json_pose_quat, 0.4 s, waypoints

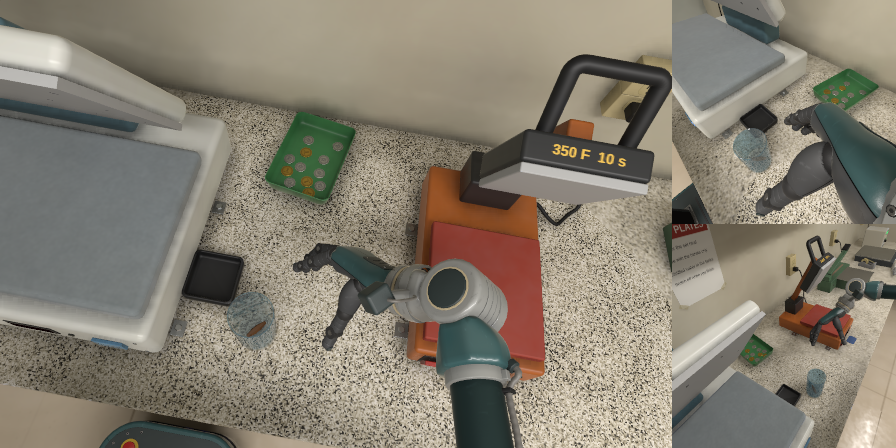R 392 -337 209, -36 48 -80, 87 48 -10, 96, tips 15 -12 123, 21 106 124, 4 106 125, -13 107 122, -28 104 102. Camera 217 -351 798, 45 1 -89, 17 -98 7
{"arm": {"position": [0.392, -0.337, 0.209], "rotation": [0.294, -0.494, -0.809, -0.119], "gripper": 0.096, "thumb": [0.015, -0.012, 0.123], "index": [0.021, 0.106, 0.124], "middle": [0.004, 0.106, 0.125], "ring": [-0.013, 0.107, 0.122], "little": [-0.028, 0.104, 0.102]}}

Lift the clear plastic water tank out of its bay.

{"arm": {"position": [0.423, -0.287, 0.155], "rotation": [0.478, -0.361, -0.770, -0.221]}}
